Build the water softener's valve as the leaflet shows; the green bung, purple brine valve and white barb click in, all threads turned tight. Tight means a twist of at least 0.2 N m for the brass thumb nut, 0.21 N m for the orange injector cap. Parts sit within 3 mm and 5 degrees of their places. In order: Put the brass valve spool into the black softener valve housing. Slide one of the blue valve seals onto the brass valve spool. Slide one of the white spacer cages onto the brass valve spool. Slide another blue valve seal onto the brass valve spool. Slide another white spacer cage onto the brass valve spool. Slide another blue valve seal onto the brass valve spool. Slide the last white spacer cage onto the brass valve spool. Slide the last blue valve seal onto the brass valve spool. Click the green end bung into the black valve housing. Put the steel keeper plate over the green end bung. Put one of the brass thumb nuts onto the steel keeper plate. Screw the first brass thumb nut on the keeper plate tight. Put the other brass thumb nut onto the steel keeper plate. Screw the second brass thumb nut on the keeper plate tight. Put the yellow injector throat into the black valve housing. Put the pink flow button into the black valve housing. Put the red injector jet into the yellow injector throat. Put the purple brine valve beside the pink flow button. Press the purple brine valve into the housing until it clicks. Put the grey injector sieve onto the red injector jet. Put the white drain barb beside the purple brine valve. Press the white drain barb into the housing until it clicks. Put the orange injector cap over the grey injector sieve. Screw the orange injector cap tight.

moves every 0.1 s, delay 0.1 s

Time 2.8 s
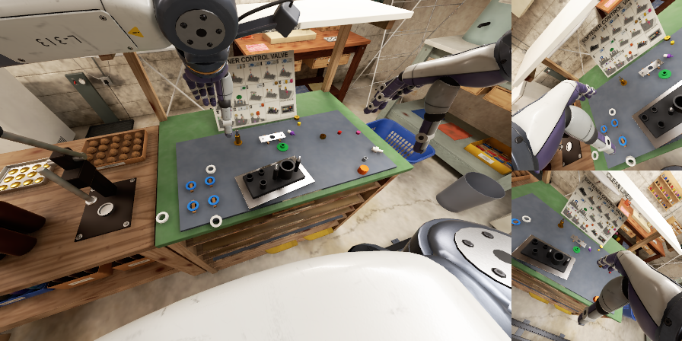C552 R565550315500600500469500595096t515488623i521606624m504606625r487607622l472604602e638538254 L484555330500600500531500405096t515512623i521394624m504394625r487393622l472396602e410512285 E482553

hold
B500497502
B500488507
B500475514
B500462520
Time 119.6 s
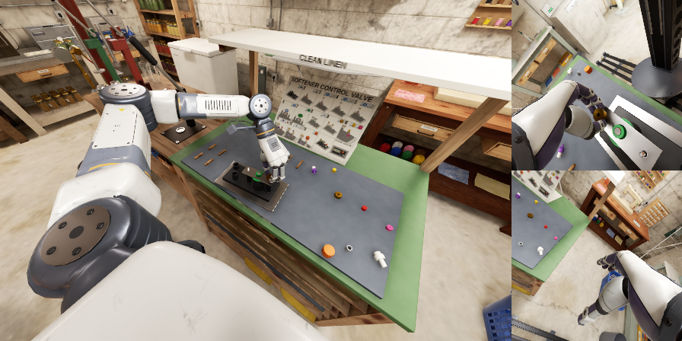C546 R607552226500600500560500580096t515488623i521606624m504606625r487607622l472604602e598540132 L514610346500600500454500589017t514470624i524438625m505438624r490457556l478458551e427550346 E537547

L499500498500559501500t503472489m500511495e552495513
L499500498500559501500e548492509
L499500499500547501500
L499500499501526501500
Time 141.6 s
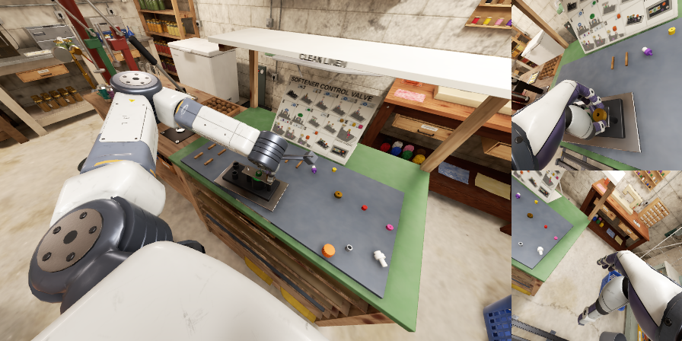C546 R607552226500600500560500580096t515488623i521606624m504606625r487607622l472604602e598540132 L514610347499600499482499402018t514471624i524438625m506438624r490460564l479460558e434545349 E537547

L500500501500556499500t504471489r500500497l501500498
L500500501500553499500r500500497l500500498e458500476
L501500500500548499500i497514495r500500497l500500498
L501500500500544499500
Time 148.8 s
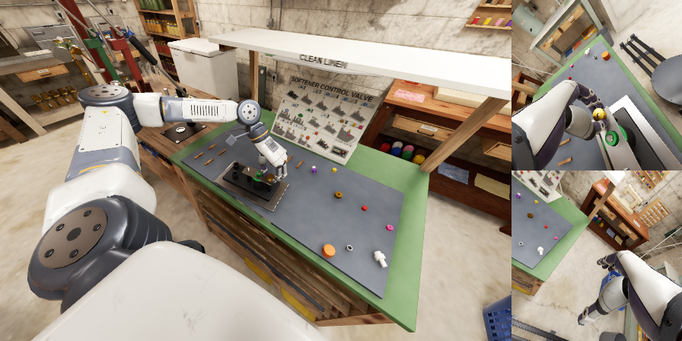C546 R607552226500600500560500580096t515488623i521606624m504606625r487607622l472604602e599540132 L514611346500600500424500565017t516470624i523438625m506438625r490458557l478458551e419550343 E537547

L500500498500560500500t500475490i498513495r500499499e550500519
L499500498500559500500
L499500499500559500500e549492512
L499500499500558500500i498511496r500499500
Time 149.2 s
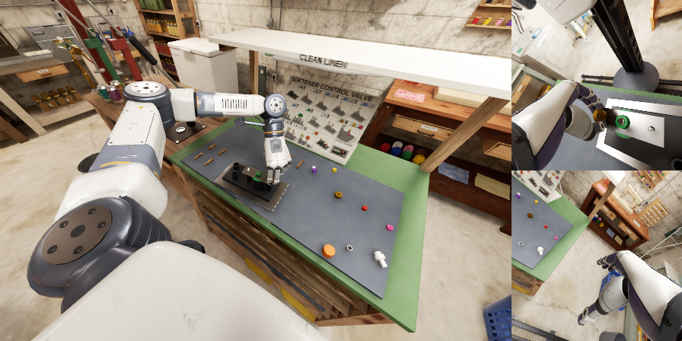C546 R607552226500600500560500580096t515488623i521606624m504606625r487607622l472604602e599540132 L514611346501600500494500600017t514471624i523439624m507439625r490457556l478458551e437550350 E537547

L499499499501547501500e536491505
L500500499501526501500
hold
hold
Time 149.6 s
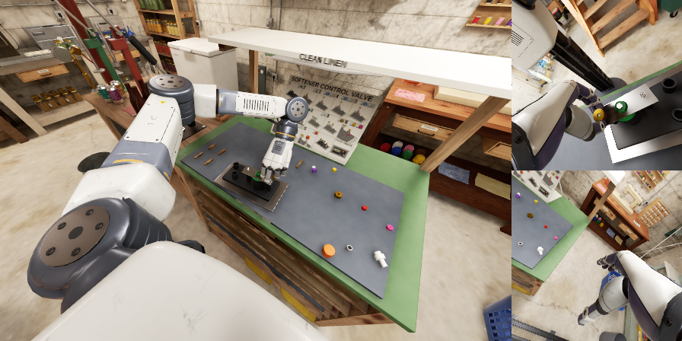C546 R607552226500600500560500580096t515488623i521606624m504606625r487607622l472604602e599540132 L514611346500600499545500589017t515471624i523439625m507439625r490457556l478458551e451548352 E537547

hold
L499500499501495501500t500480493i499508497m499509496
L499500499501487500500t500493498i500503499m500503499
L500500499501470500500t500501500i500499500m500499500
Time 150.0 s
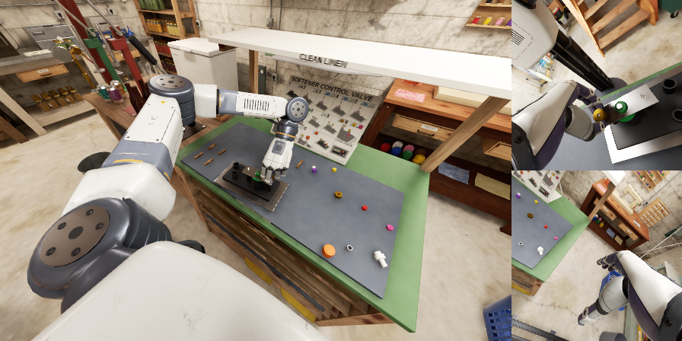C546 R607552226500600500560500580096t515488623i521606624m504606625r487607622l472604602e599540132 L514611346500600499542501591018t514472624i524439624m506439625r490457556l478458551e451548352 E537547

L500500500501454500500t500503500i500496500m500497500e464500494
Re499499499 L500500500500444500500t500503500i499496500m500496500
L500500501500441500500
L500500501500441500500
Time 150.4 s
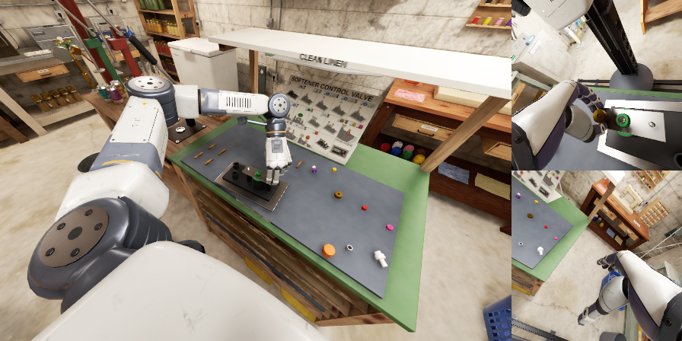C546 R607552226500600500560500580096t515488623i521606624m504606625r487607622l472604602e599540132 L514611346499600500482500598025t514476624i523435625m507436625r490457556l478458551e440548351 E537547

L500500501501442500500t501499500i500499500m500497500r500501501l500501501
L500499501501442499500i500498500r500500503e452498478
L500499501501442499500r500501504l501502505
L500499500501447499500r500503505l500501504
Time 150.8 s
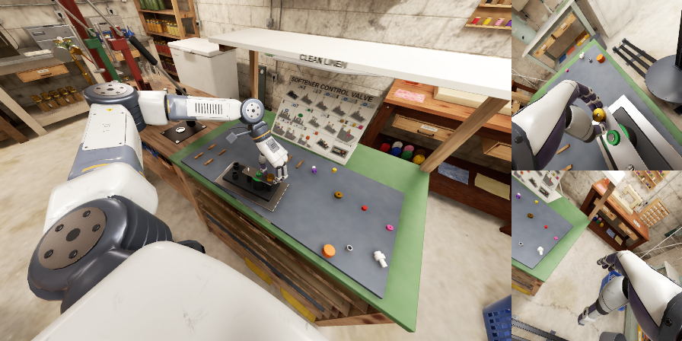C546 R607552226500600500560500580096t515488623i521606624m504606625r487607622l472604602e599540132 L514611346499600500418499557027t515475624i523433625m507432625r490457558l478459552e421549344 E537547

L501500500501453499500i501499501r500502506l500501503
L501500500501457499500r500500504l500501504
L500500501501459499500r500499503l501501504
L500499500500460500500r500500502
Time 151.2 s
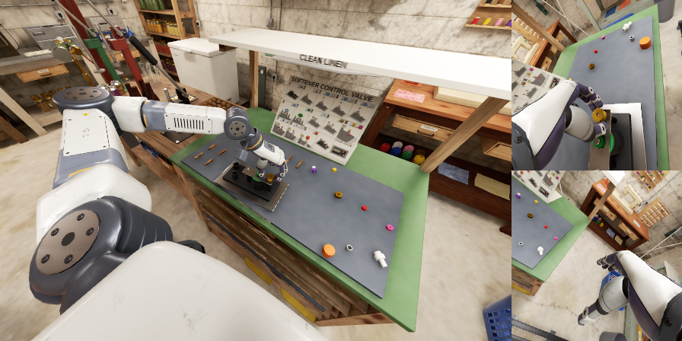C546 R607552226500600500560500580096t515488623i521606624m504606625r487607622l472604602e599540132 L514611346499600500400499497028t515475624i524432626m507432625r490459564l478461557e411549338 E537547

L500499500500459500500
L501500500501458500500
L501500501501456499500
L501500501501452500500
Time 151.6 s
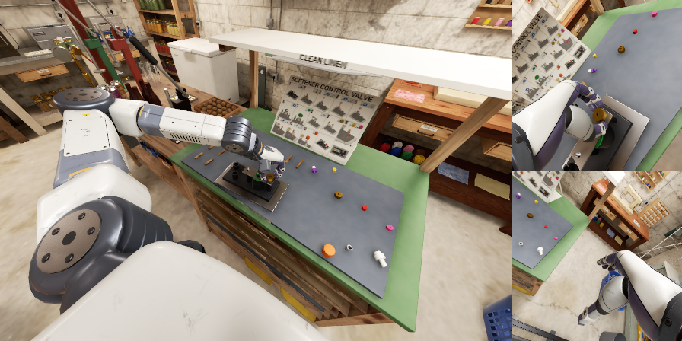C546 R607552226500600500560500580096t515488623i521606624m504606625r487607622l472604602e599540132 L514611346499600500417499444028t515475624i524432626m507432625r490459566l479461559e411549338 E537547

L500499501500446500500e546493524
L500500501500442500500
L500500501501442501500
L500500500501458501500
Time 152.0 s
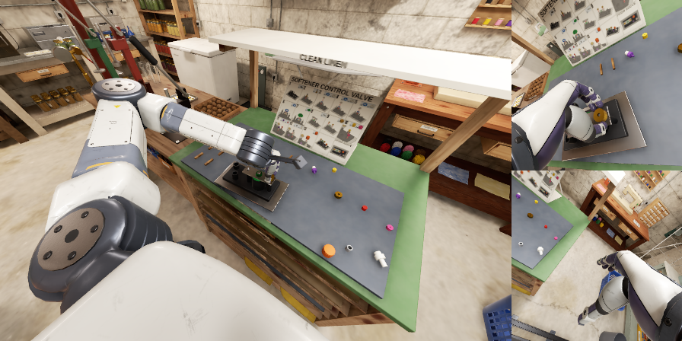C546 R607552226500600500560500580096t515488623i521606624m504606625r487607622l472604602e599540132 L514611347501600500475500403028t515475624i524432626m507432625r490459566l479461559e425547346 E537547

L500500500500478502500
hold
L499501499500499501500
hold
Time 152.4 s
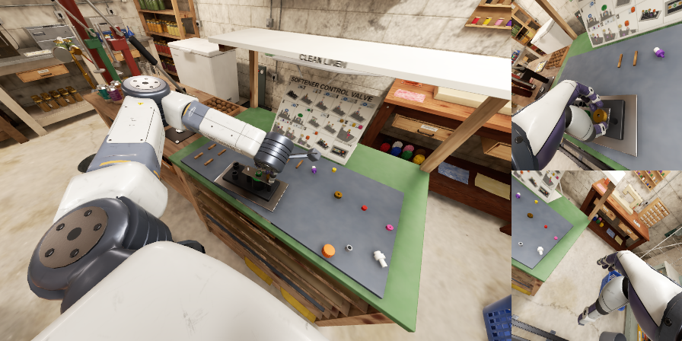C546 R607552226500600500560500580096t515488623i521606624m504606625r487607622l472604602e599540132 L514611347500600500504500400028t515475624i524432626m507432625r490459566l479461559e438548350 E537547

hold
L500500500500501500500t500496501i500506500m500504501e498495500
Le498495500
L499499500500501500500t500496500i499506500m500505500
